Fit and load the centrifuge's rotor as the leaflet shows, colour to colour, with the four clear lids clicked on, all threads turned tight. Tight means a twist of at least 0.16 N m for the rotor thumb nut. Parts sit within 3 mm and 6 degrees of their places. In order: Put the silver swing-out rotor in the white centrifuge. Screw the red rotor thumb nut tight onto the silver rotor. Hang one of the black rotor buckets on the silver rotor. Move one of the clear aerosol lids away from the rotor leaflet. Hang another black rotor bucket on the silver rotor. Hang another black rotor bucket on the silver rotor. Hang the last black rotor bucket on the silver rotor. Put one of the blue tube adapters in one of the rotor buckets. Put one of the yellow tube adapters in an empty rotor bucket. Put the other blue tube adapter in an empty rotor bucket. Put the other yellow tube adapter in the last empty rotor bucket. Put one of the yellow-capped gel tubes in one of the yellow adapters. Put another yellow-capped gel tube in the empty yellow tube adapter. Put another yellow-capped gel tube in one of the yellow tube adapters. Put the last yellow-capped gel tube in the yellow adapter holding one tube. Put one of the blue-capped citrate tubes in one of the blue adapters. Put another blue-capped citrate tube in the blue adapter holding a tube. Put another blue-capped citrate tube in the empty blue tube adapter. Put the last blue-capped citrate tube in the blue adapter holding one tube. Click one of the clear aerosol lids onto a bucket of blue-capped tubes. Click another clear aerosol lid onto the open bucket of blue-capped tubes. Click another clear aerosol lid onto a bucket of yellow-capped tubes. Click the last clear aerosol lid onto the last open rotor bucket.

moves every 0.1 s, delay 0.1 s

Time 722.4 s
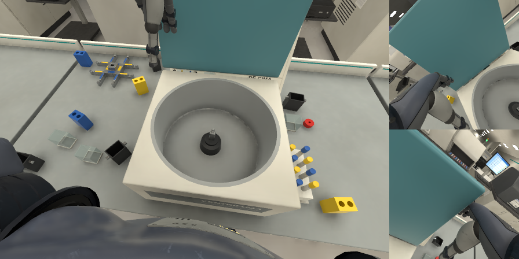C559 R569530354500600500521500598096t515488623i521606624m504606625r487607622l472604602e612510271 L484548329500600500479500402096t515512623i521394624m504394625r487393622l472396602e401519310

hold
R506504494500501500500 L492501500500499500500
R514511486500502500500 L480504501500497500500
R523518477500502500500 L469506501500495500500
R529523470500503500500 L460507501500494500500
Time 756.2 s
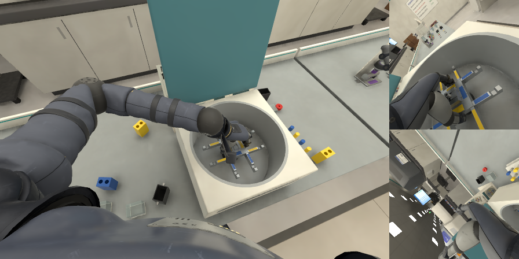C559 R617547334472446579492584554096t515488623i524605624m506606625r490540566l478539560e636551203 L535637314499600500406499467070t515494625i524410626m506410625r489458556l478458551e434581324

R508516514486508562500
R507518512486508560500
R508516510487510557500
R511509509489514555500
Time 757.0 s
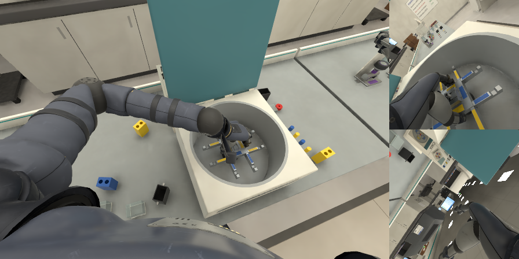C559 R630559344559517579420497560096t515488623i524605624m506606625r490540566l478539560e638550214 L535637314499600500406499467070t515494625i524410626m506410625r489458556l478458551e434581324

R505527492486522544500
R505533486485523539500e500505505 Le501499500
R504534483485523535500e500506504
R502534482486523532500e499504504
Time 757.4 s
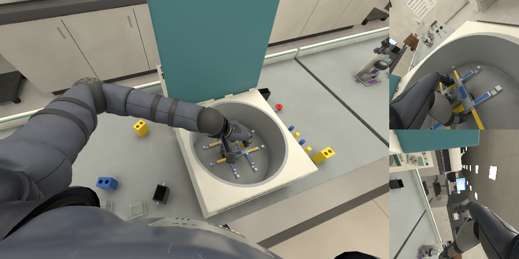C559 R631572340550569551458468585096t515488623i524605624m506606625r490540566l478539560e638551218 L535637314499600500406499467070t515494625i524410626m506410625r489458556l478458551e434581324

R500527482488522527500e499502503
R498524482488520523500e499503503
R497521483489519520500e499503503
R497517485490517517500e499504502
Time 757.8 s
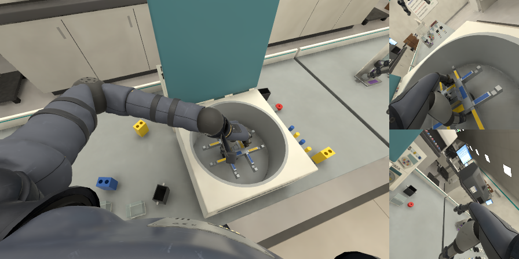C559 R631586331526594522501477597096t515488623i524605624m506606625r490540566l478539560e638552219 L535637314499600500406499467070t515494625i524410626m506410625r489458556l478458551e434581324

R496514486491515514500
R496511488493512512500
R496508491494510509500
R498506493495507506500
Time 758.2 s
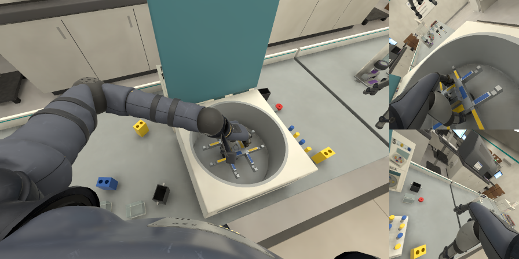C559 R628593324507600505527493596096t515488623i524605624m506606625r490540566l478539560e638553220 L535637314499600500406499467070t515494625i524410626m506410625r489458556l478458551e434581324

R498503495497504504500
R499501497499502502500
hold
hold
